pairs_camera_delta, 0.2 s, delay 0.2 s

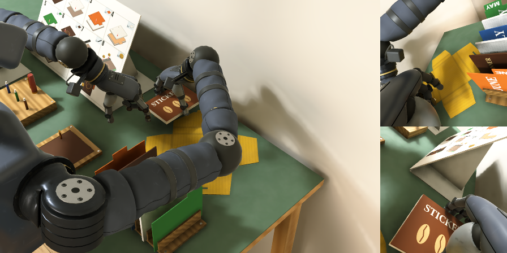R -51 -71 1486, -1 70 71, -70 -51 50, 95, tips 15 -10 124, 21 99 125, 4 100 126, -13 100 122, -28 94 107. L -152 -21 1330, 7 72 69, -100 2 8, 53, tips 15 0 124, 15 -93 125, 6 -44 75, -10 -40 66, -21 -39 60. Camera 1033, -1 -72 -69

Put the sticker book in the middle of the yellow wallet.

R: position x=+30 y=+30 z=-46 rotation rx=+0.6 ry=+11.5 rz=+11.6 grip=-15 thumb thumb_x=+0 thumb_y=+18 thumb_z=+4 index index_x=+0 index_y=-14 index_z=+2 middle middle_x=+0 middle_y=-2 middle_z=+0 ring ring_x=+0 ring_y=-3 ring_z=+1 little little_x=+0 little_y=+0 little_z=+0 | L: position x=+0 y=+0 z=+0 grip=-27 thumb thumb_x=+0 thumb_y=-19 thumb_z=-17 index index_x=+1 index_y=+21 index_z=-17 middle middle_x=+0 middle_y=+0 middle_z=+0 ring ring_x=+0 ring_y=+0 ring_z=+0 little little_x=+0 little_y=+0 little_z=+0
